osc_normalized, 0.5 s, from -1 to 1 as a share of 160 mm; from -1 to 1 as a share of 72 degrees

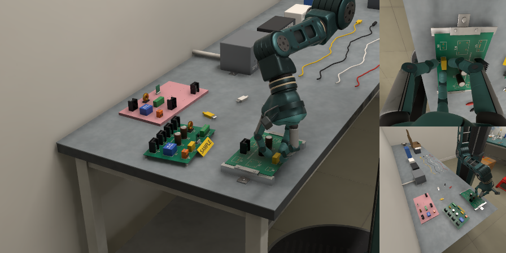R 170 306 45, 8 -2 -100, 70 -71 7, 24, tips 0 -19 152, 19 11 153, -18 10 153. Base. Camera -13 1522 763, 27 -84 -47, -96 -29 -4

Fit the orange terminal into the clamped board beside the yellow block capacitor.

[0.307, -0.081, 0.302, 0.100, -0.081, 0.348, 0.65, 0.000, 0.000, 0.000, 0.000, 0.000, 0.000, 0.000, 0.000, 0.000, 0.000, 0.000, 0.000]
